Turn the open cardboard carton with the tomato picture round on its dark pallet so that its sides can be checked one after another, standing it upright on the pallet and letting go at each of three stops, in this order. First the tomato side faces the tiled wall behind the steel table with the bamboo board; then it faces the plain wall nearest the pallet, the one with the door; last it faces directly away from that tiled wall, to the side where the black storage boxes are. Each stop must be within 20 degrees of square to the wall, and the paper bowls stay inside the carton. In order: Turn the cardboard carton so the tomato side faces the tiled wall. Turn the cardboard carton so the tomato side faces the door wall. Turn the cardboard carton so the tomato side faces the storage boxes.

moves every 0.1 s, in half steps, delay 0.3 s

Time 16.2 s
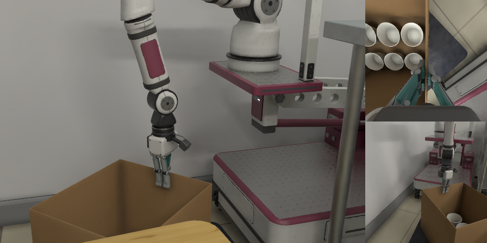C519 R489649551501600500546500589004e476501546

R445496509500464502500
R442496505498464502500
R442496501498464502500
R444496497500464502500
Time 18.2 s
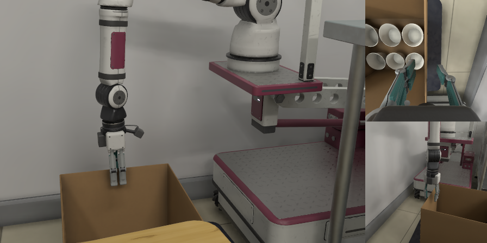C519 R456644553501600501474499597050e470499561

R526474500500538500500
R530488500500538500500
R532494497500538500500
R534496493500536500500
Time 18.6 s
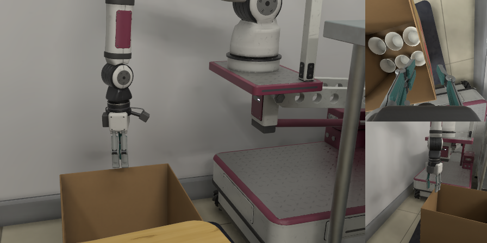C519 R460632554500600500499500600050e475485561

R535496491500536498500
R537496487500536498500
R539498481502536500500
R542498478502536500500
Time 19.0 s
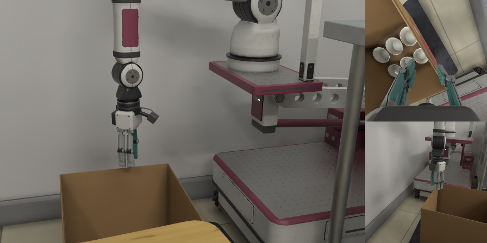C519 R467631553500600500528500596050e477483558

R544496476500536500500
R544496470500536500500
R547496466500538500500
R551496462500538500500
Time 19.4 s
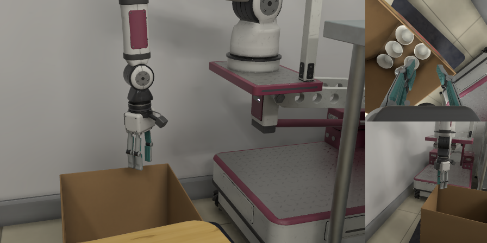C519 R476631549500600500554500584050e480483552

R551496458500536500500
R554496451500536500500
R558496447500536500500
R557496441500536500500
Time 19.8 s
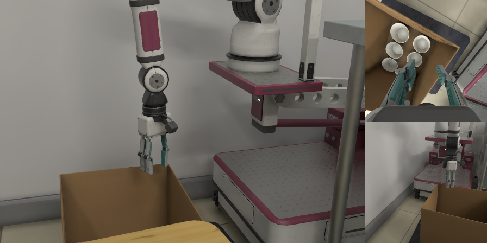C519 R486631540500600500576500566050e485482544

R559498437502536500500e557502437
R552498444500530500500e556502443
R540496455500522500500e543500460
R522496476500512500500e522500480
